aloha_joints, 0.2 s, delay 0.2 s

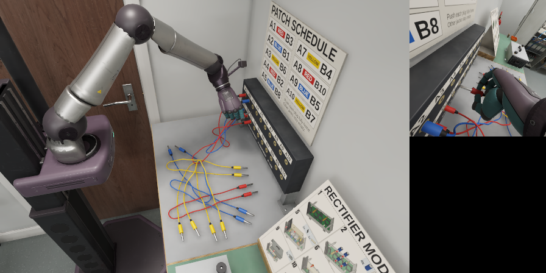R joints -16 48 10 80 124 -65 -30, 647 92 195, 36 0 -93, 0 -100 0, 1, tips 16 35 106, 19 57 108, 6 45 63, -10 43 56, -22 42 51. Torso joints 804. Base. Camera 346 -642 836, 15 71 -69, 98 -22 -1
[-0.283, 0.834, 0.166, 1.390, 2.167, -1.132, -0.517, 0.01, 0.016, 0.035, 0.106, 0.019, 0.057, 0.108, 0.006, 0.045, 0.063, -0.010, 0.043, 0.056, -0.022, 0.042, 0.051, 0.804, 0.000, 0.000, 0.000]

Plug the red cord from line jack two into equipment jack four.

[-0.284, 0.838, 0.166, 1.386, 2.165, -1.130, -0.516, 0.00, 0.019, 0.043, 0.103, 0.020, 0.050, 0.104, 0.007, 0.045, 0.062, -0.011, 0.044, 0.055, -0.022, 0.043, 0.050, 0.804, 0.000, 0.000, 0.000]
